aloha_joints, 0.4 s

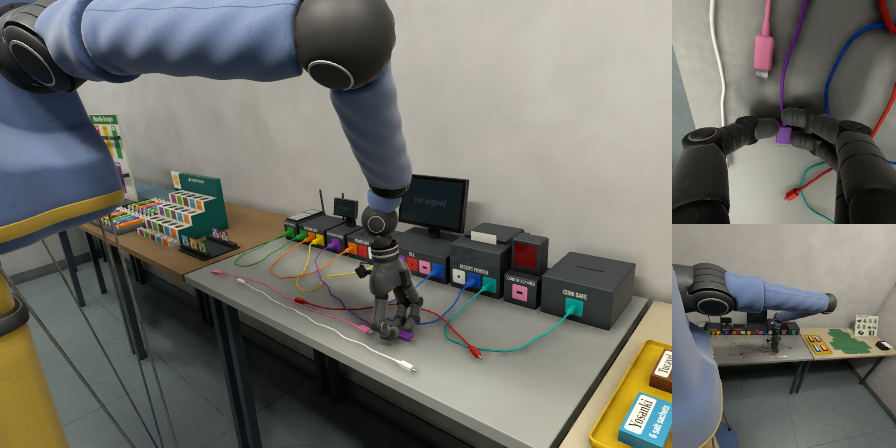R joints 30 87 -68 110 -57 -21 115, 424 -678 11, -1 -12 -99, 99 -11 0, 7, tips 0 -17 159, 15 6 162, -15 18 162. Torso joints 883. Base. Camera -368 -1119 570, 77 56 -31, 57 -82 -9
[0.523, 1.512, -1.189, 1.913, -0.998, -0.374, 1.999, 0.04, 0.000, -0.017, 0.159, 0.015, 0.006, 0.162, -0.015, 0.018, 0.162, 0.883, 0.000, 0.000, 0.000]

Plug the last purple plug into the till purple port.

[0.520, 1.506, -1.193, 1.904, -0.989, -0.368, 1.989, 0.00, 0.000, -0.015, 0.155, 0.015, 0.014, 0.159, -0.015, 0.015, 0.157, 0.882, 0.000, 0.000, 0.001]
